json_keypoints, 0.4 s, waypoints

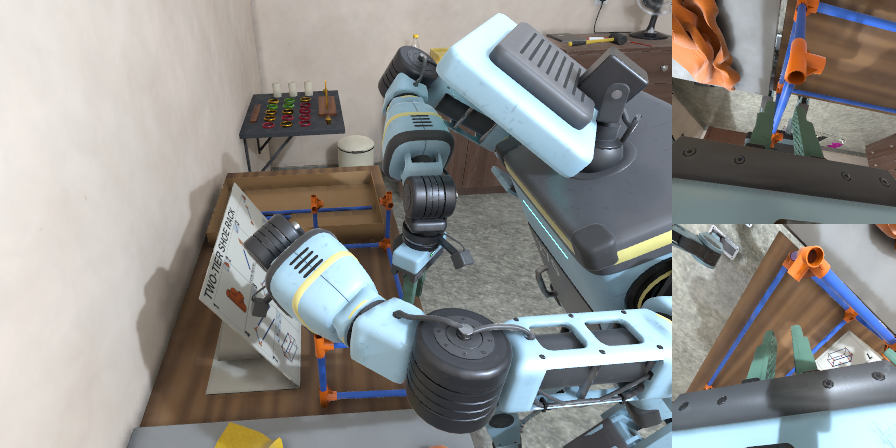R 376 -9 211, 6 0 -100, 62 78 4, 19. L 506 71 210, -47 0 -88, 1 -100 0, 22. Base. Camera 517 589 770, 0 -83 -55, -100 3 -3
{"right": {"points": [368.8, -9.0, 330.5, 363.7, -24.0, 209.9, 388.2, 6.8, 211.5]}, "left": {"points": [563.3, 71.0, 316.1, 506.5, 49.8, 210.4, 506.3, 91.8, 210.4]}, "base": [0.0, 0.0, 0.000]}

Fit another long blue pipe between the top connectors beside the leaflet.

{"right": {"points": [401.8, -149.2, 302.4, 411.8, -166.4, 182.5, 431.3, -132.3, 185.7]}, "left": {"points": [563.2, 71.2, 315.7, 506.3, 49.9, 210.1, 506.1, 91.9, 210.1]}, "base": [0.0, -0.1, 0.000]}
